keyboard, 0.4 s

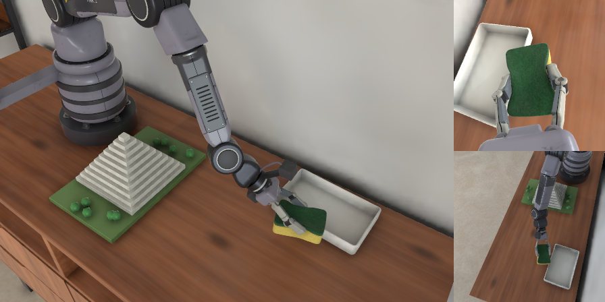R 145 610 495, 73 67 -16, -21 0 -98, 48. Camera 1530, 1 67 75, 100 -1 0

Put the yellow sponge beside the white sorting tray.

> d59 r2 w60 q12 j1 x1
